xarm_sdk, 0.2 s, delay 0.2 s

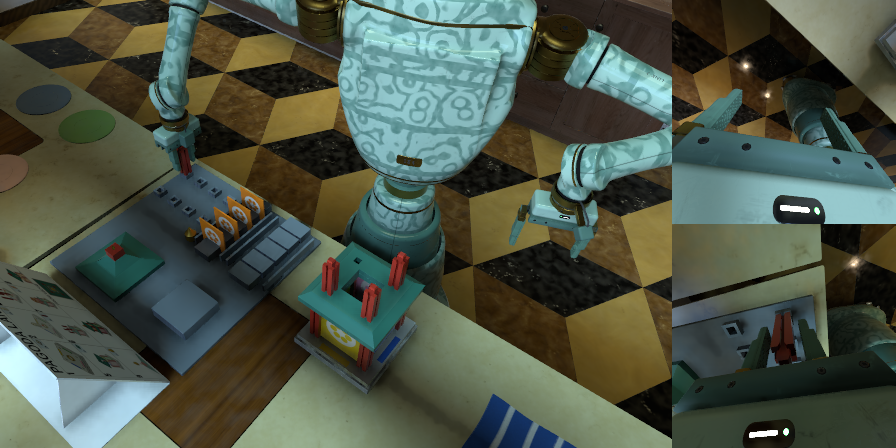R 159 -580 63, 0 0 -100, -91 41 0, 40. L 348 296 218, -1 -1 -100, 0 -100 1, 110. Base. Camera 1108 12 1009, -66 -12 -74, -23 97 5
right.set_servo_cartesian([159.3, -580.1, 63.2, -179.7, 0.0, -114.2])
right.set_gripper_position(306)
left.set_servo_cartesian([347.7, 296.1, 218.1, 179.5, 0.5, 0.0])
left.set_gripper_position(850)
base.move(0.0, 0.0, 0.0)

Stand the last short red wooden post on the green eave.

right.set_servo_cartesian([159.5, -580.2, 62.9, -179.7, 0.0, -114.2])
right.set_gripper_position(0)
left.set_servo_cartesian([348.1, 296.3, 217.9, 179.5, 0.5, 0.0])
